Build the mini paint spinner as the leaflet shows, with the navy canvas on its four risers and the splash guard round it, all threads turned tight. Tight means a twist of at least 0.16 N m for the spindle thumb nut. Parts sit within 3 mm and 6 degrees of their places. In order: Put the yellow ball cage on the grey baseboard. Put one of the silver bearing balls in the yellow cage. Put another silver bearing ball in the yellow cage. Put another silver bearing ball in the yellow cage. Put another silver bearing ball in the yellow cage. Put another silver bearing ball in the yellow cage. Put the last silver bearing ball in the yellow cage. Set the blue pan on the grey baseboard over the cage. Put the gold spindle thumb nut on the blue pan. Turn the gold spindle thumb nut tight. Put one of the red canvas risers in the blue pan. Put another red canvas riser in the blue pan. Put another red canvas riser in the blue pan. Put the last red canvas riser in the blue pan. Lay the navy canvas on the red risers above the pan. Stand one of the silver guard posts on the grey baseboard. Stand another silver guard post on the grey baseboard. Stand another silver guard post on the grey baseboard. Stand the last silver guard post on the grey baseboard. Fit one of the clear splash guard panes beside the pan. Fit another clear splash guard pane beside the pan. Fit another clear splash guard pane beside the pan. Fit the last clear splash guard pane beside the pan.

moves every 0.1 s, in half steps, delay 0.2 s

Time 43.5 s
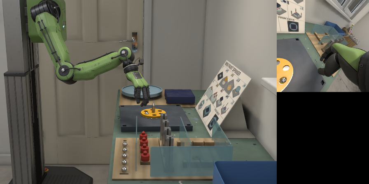C515 R503620659500600500555500416027t515526624i523568625m506568625r490540566e419593684

R477478426499534501500
R478478424499534501500
R475478418499536499500
R474484413499536499500
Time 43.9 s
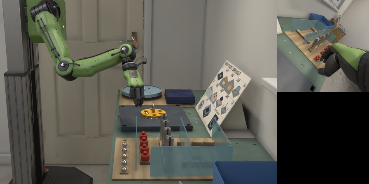C515 R499614641500600501527501404027t515526624i523568625m506568625r490540566e420587677

R473492406500532500500
R473502404500528500500
R473518409500522500500
R474528419499514499500
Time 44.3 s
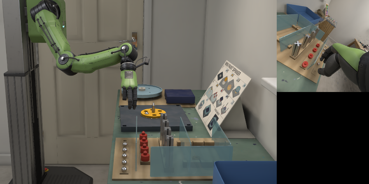C515 R493612621500600501502501400027t515526624i523568625m506568625r490540566e423579670

R479528441497506500500
R487522461499502499500
R493512483
hold
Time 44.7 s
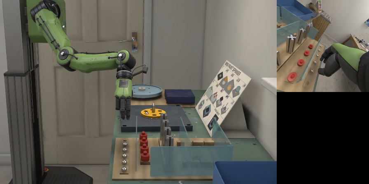C515 R489617607500600500493500400027t515526624i523568625m506568625r490540566e425573667

hold
hold
R500500500
R500504500
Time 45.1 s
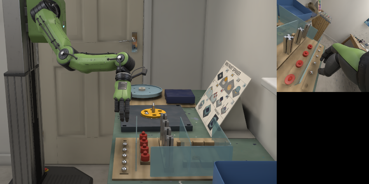C515 R488618605500600500492500400027t515526624i523568625m506568625r490540566e425573666

R500516500e500516500
R499530501e500532500
R500532500e500536500
R500520500e501524499
R500506500500500500500e501508499
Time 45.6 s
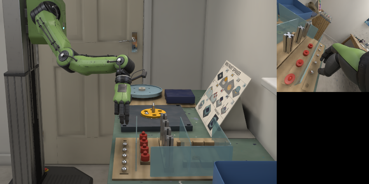C515 R488622605500600500492500400027t515526624i523568625m506568625r490540566e424576666

hold
hold
hold
hold
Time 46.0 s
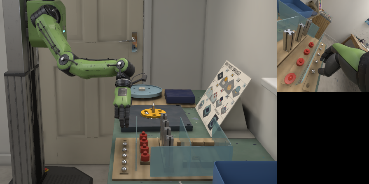C515 R488624604500600500492500400027t515526624i523568625m506568625r490540566e425579666

R501516501500498500500
R500534503500494500500
R499548501500492500500
R500554500500490500500
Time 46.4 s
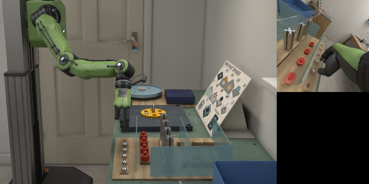C515 R488626604500600500493500400027t515526624i523568625m506568625r490540566e425579666

R500548500500490500500
R499534501500492500500
R499516501
hold
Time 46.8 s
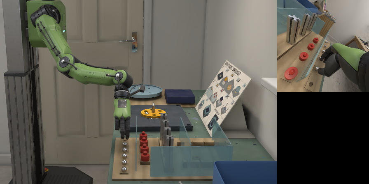C515 R488636604500600500500500400027t515526624i523568625m506568625r490540566e424582668

R500500500
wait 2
R500516503500496500500
R500532506500494500500
R498536504500492500500
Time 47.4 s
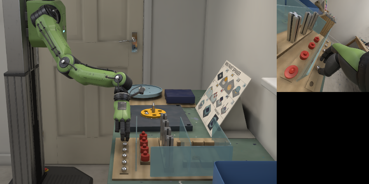C515 R488638604500600500501500400027t515526624i523568625m506568625r490540566e424582669

R500528500500492500500
R500516500
hold
hold
